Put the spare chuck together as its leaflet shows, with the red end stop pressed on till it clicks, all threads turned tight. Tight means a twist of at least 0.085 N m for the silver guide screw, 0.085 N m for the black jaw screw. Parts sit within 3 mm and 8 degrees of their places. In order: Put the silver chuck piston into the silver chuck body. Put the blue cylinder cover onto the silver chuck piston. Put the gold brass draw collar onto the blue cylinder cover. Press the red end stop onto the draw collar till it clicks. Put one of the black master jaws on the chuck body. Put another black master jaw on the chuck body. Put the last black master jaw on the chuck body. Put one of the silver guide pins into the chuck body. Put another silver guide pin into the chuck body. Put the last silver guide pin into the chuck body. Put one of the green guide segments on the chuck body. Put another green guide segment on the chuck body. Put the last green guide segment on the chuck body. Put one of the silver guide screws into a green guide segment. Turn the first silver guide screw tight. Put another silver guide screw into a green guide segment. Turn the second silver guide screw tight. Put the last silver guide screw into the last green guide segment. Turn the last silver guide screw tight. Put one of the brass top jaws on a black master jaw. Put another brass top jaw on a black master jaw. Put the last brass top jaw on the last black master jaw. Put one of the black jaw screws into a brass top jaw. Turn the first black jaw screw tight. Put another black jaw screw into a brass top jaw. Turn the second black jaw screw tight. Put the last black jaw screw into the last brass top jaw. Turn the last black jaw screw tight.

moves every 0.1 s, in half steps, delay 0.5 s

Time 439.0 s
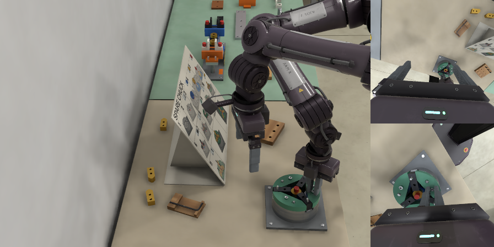C538 R576773518500600501579500439017e547679579 L525704482500600500483500599110e581620435

R503500499500404500500
R503498499500402500500e493474488
R502498501500402500500
R503500502500402500500e494470487
R502500501500402500500
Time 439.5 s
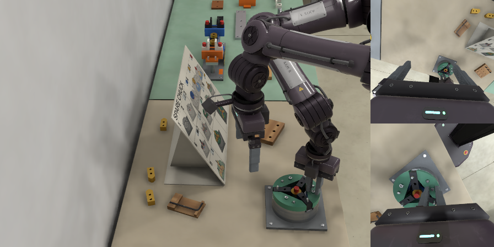C538 R576773518500600500591500458015e546676578 L525704482500600500483500599110e581620435

R502498501500402500500
R502498501500402500500e498468480
R503498499500402500500
R502498501500402500500
R502500501500402500500e500466481 Le498502503
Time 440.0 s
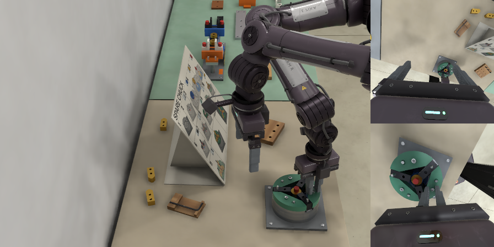C538 R576773518500600500587500549015e545668574 L525704482500600500483500599110e581620435

R502500501498402499500
R502498501498402499500
R503498502500402500500
R503498502500402500500e502486489
R502498501500402500500e500496500
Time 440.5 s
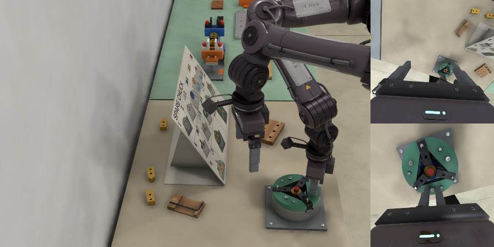C538 R576773518500600501510499599015e545660567 L525704482500600500483500599110e581620435

R500500500500402500500e500502500
R502500501500402500500e500494500
R502498501500402500500e500498500
R502498501500402500500e500498500
R502500501498408499500e500502504
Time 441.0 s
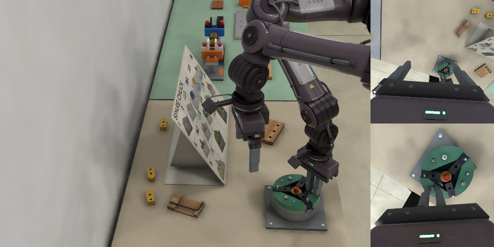C538 R576773518500600500431500573015e545654564 L525704482500600500483500599110e581619435

R502502501498444499500
R503504502500482500500
hold
R502500501500500500485
hold
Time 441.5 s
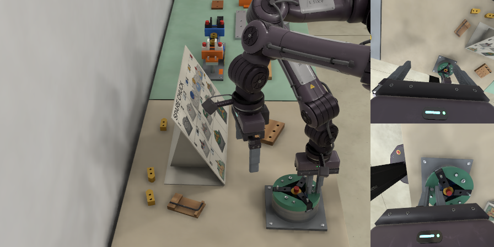C538 R576773517500600501403500478015e545654563 L525704482500600500483500599110e582620435

R502500501500498500500
hold
hold
hold
hold
hold
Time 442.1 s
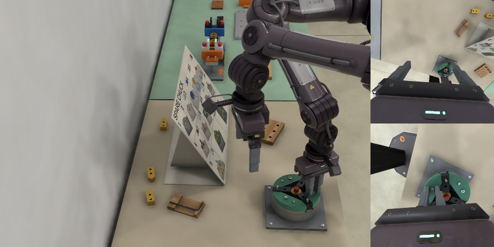C538 R576773518500600500408500462015e545654563 L525704482500600500483500599110e582620435

hold
R503498499500546500500
R503498499499592502500
R503498499499604502500
R503498499500606500500
R501498498500606500500
R500498500499608502500
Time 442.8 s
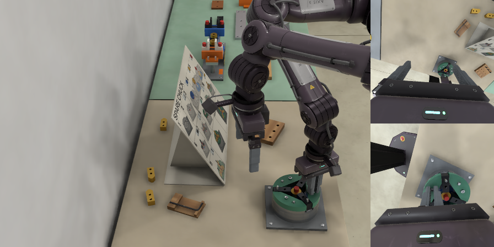C538 R576773518500600501403500475008e545655564 L525704482500600500483500599110e582620435

R500498500499608502500
R500498500500608500500
R502500501500608500500e504524517
R502500501500608500500
R503500499500606500500
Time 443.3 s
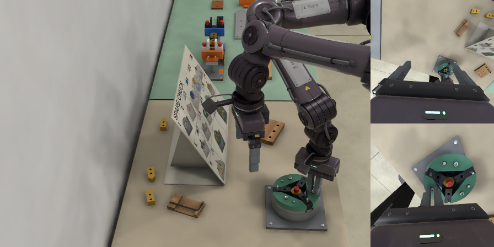C538 R576773518500600501421500561008e544664570 L525704482500600500483500599110e582620435

R504500500500602500500
R504500500500578500500
R503500499500548500500
R503500499500524500500
hold
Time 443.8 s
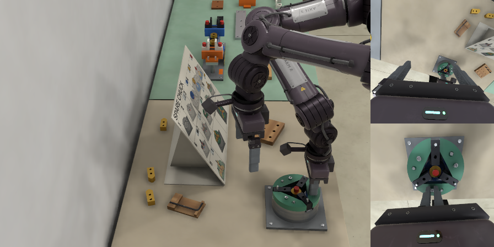C538 R576773518500600500513500599008e545672576 L525704482500600500483500599110e581619435

hold
R503500499500500500510
R503500499500500500506
hold
hold
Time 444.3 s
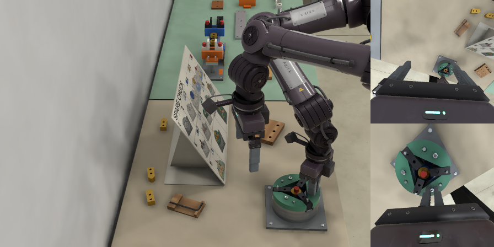C538 R576773518500600500560500580009e547678579 L525704482500600500483500599110e581620435

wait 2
R502498501
R501494503
R501488503
R502480501e493470493
R499472502e489454491
R487470509e492460509
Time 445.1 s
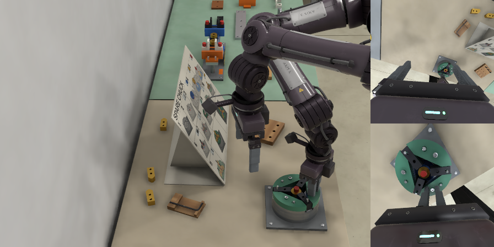C538 R576773517500600500560500580015e547678579 L525704482500600500483500599110e581620435

R476472515500500500526
R458478525
R446484532
R444492533
R447498530
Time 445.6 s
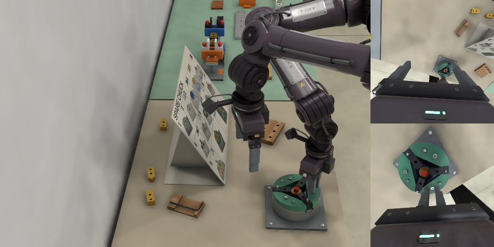C538 R575768518500600500560500580015e545670579 L525704482500600500483500599110e581620435

R462498523
R478498512
R492498505
hold
hold
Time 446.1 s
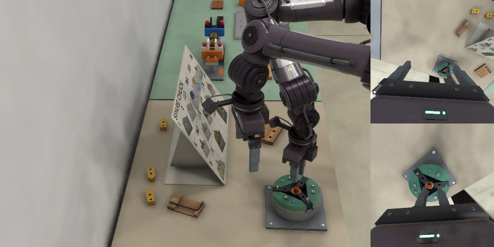C538 R562764526500600500560500580040e546665591 L525704482500600500483500599110e581620435

hold
R502500501
B500500501
B500496508
B501490520
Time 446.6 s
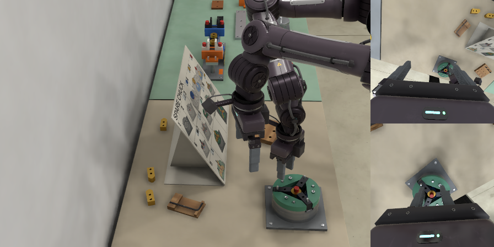C538 R557764528500600500560500580041e546664594 L525704482500600500483500599110e582620435

B502482535
B502476548
B503471558
B504468564
B504465569
B504465570
B504466568
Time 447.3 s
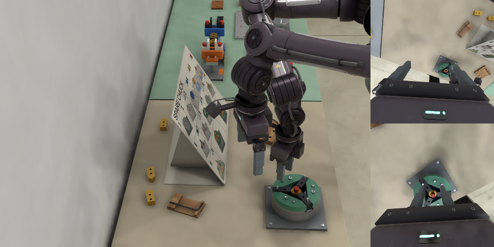C538 R556764526500600500553500585041e538664590 L527704477500600500475500597110e589620436

B504469563
B503473554
B502479543
B501485531
B501492516
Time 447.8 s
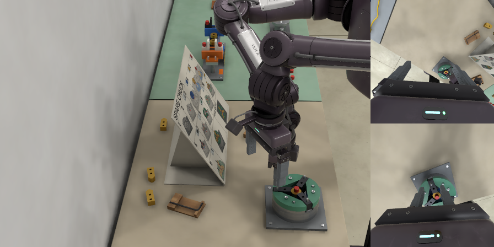C538 R551764521500600500530500595041e518664578 L536704467500600500451500587110e607620442

hold
hold
hold
hold
hold
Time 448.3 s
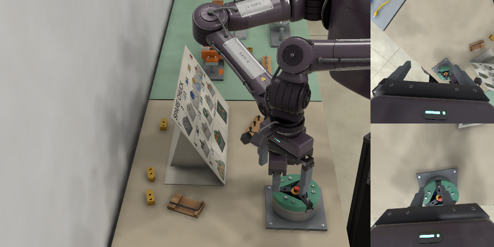C538 R549764517500600500513500599041e508664568 L544704461500600500437500578110e616620447

hold
R489500502499504502500
R476500504501508503500
R456502505502512504500
R434502507501518506500
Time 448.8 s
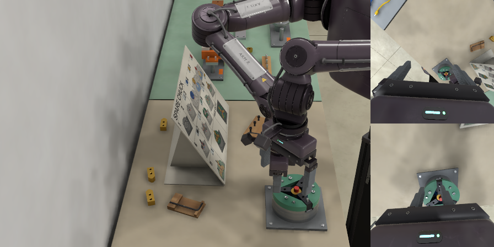C538 R550764516500600500513500599041e508664568 L544704460500600500437500578110e616620447

R415504510502524508500
R403506511502528508500
R400504512504530509500
R400504512504530509500
R398504511504530509500e498490506
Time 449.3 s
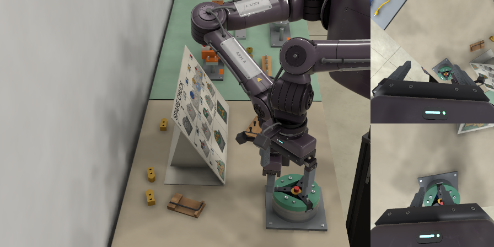C538 R542765517498600501521500598041e507663573 L544704460500600500437500578110e616620447

R400504512505530510500e500494496
R401502510505530510500
R402504513505530508500
R402504513506528509500
R401504510506528509500
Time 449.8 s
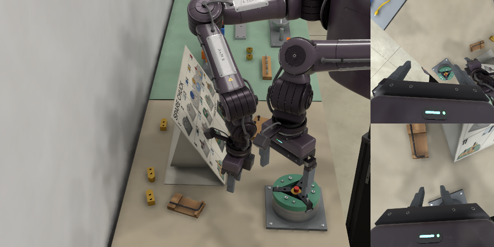C538 R514767521491599506547499588041e505662580 L544704460500600500437500578110e616620447

R401504510506530509500
R403504514507530507500
R412504520507528507500
R419504527507530507500
R439506547507530507500
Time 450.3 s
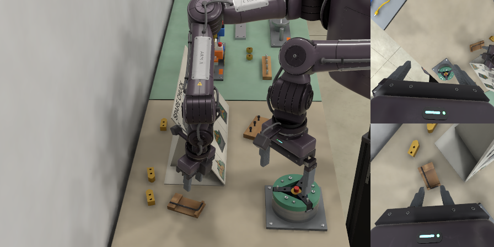C538 R485768524486598515570499571041e506663576 L544704460500600500437500578110e616619447

R464508565508528505500
R483512586510530506500
R498514596508530505500
R507518597508528503500
R509520586508524503500
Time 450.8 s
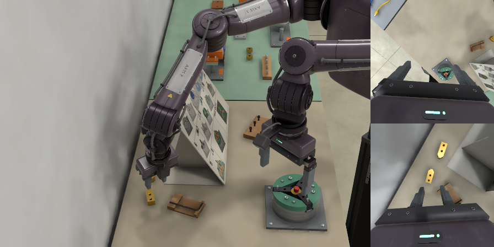C538 R461770529486596525586499550041e509668565 L544704460500600500437500578110e616619447

R508522565506518502500
R506522542504512500500
R505518522
R505512508502502501500
hold
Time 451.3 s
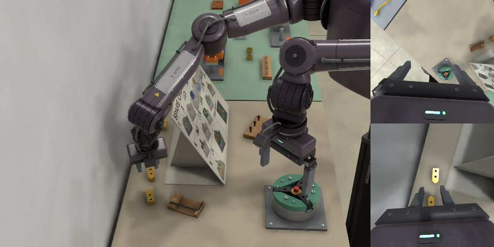C538 R456775554492593537598500522041e508673574 L544704461500600500437500578110e616619447

hold
hold
hold
hold
R509496501
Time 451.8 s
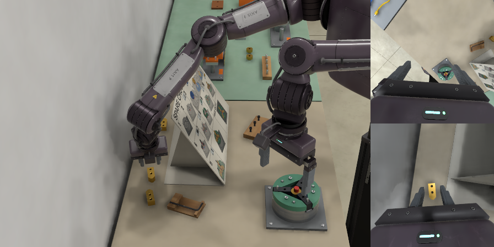C538 R457781562494591540599500514041e509677575 L544704460500600500437500578110e616619447

R510496499e500496488
hold
hold
hold
R503502502
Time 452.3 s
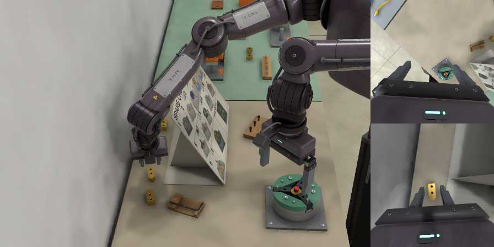C538 R457780563494591540599500514041e508676575 L544704461500600500437500578110e616619447

R502508501
R500518500
R500526500
R502530501
R502528501
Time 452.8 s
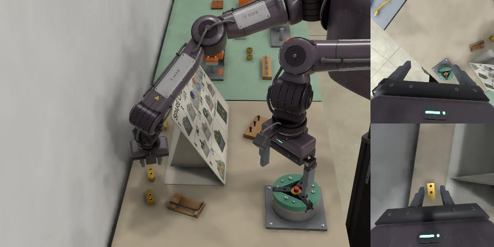C538 R457780562494591540599500514041e508676575 L544704460500600500437500578110e616620447

R505520503
R506510502
R506502502
hold
hold
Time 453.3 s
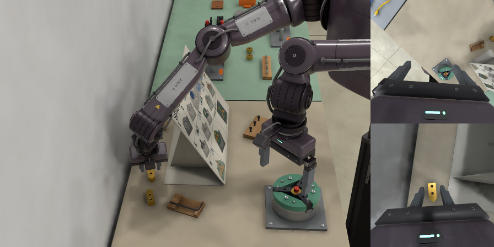C538 R456787562495591540599500514041e511682569 L544704460500600500437500578110e616620447

R508496503500500500460
hold
hold
hold
hold
hold
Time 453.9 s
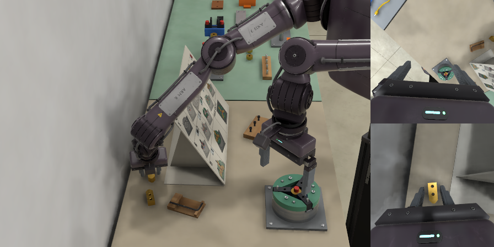C538 R456790562494591540599500514041e514686565 L544704461500600500437500578110e616620447

hold
hold
hold
hold
R508494505
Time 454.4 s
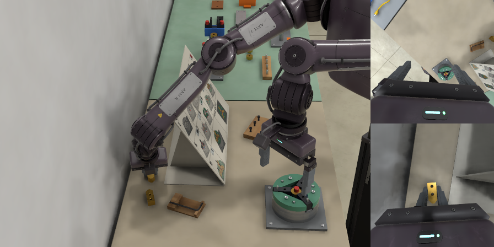C538 R456791562495591540599500514022e514686565 L544704460500600500437500578110e616620447

R510494506
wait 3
R507488500
R507482500
R506470502
R509460501
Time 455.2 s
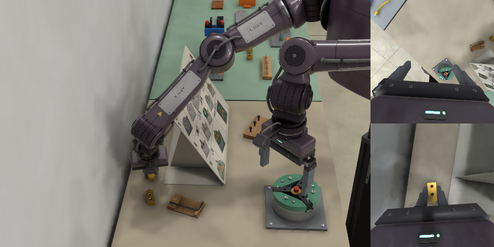C538 R456791563495591540599500514022e513685567 L544704461500600500437500578110e616620447

R514458490500496500500
R520462477500492500500
R531472456500490500500
R538484437500486500500
R545492422500482500500
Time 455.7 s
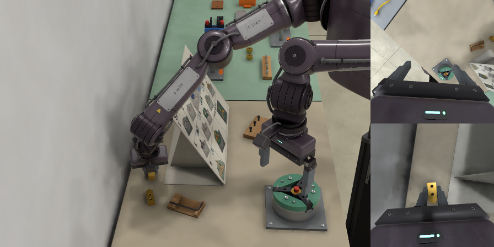C538 R456786562494591540599500514022e510680571 L544704460500600500437500578110e616620447

R549498415500480500500
R552502412500478500500
R549504415500478500500
R544508424500482500500
R539512435500484500500
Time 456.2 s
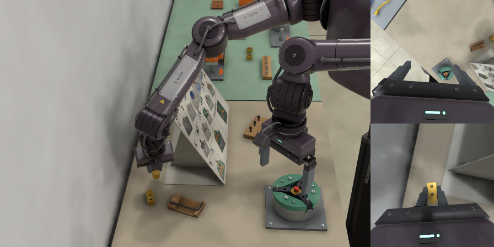C538 R463780550490592539597500524022e509675569 L544704461500600500437500578110e616620447

R529518454499488502500
R520522472499494502500
R509518489
R504512498500498500500
hold
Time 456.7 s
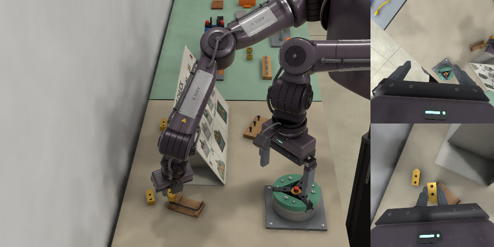C538 R475782527483592537591499542022e516678555 L544704460500600500437500578110e616620447

hold
hold
hold
hold
R502510504
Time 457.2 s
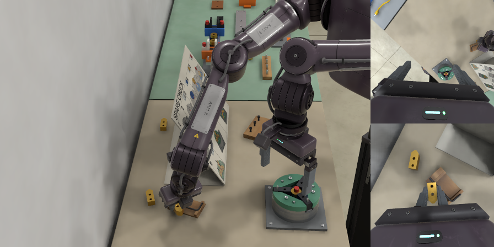C538 R478786521481591537588500547022e521682549 L544704460500600500437500578110e616620447

R502512504
R502516504
R502520504
R502498504498500499500
hold
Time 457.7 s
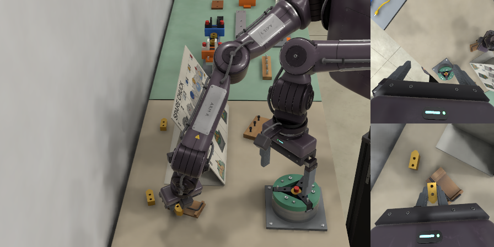C538 R478786521481591537588500547022e521682549 L544704460500600500437500578110e616620447

hold
hold
hold
R505496503
hold
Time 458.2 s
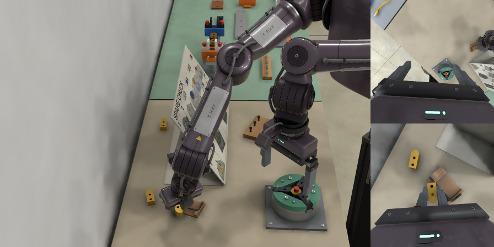C538 R478786520481591537588500547022e521683548 L544704460500600500437500578110e616620447

R503498502497500501510
R505496503
hold
hold
R502496504
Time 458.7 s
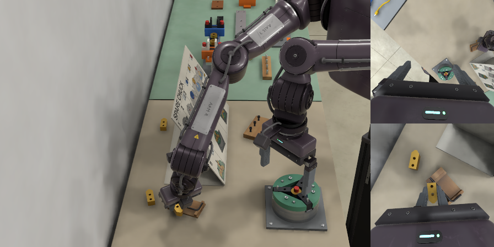C538 R477786521481591536588500547022e520682549 L544704460500600500437500578110e616620447

R502492504
R502484504
R503474502497500498500
R505468503492500495508
R503466502483500489500
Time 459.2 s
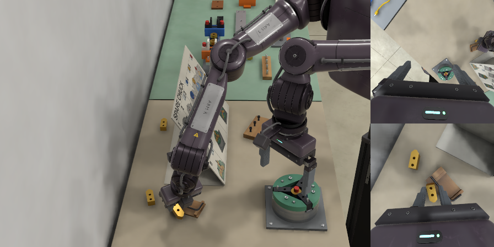C538 R478786521481592535588500547032e519681551 L544704460500600500437500578110e616620447

R504474500472500484500
R506486499464500482500
R506496499462500481500
R506504499470500483500
R504510498479500489500
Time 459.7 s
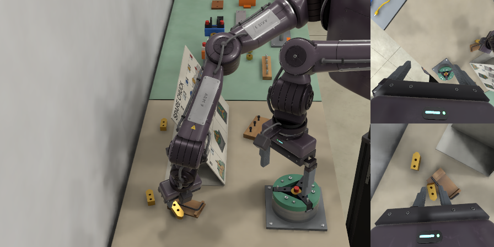C538 R478780521483594531588500547032e513675559 L544704460500600500437500578110e616620447

R505512496
R506512499497500498500
hold
hold
hold
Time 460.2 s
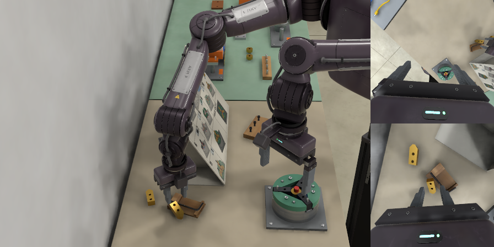C538 R478779520498600502588501547040e507674579 L544704461500600500437500578110e616620447

hold
R502498501
R503498499500498500500
R506498494500494500500
R508498491502488501500
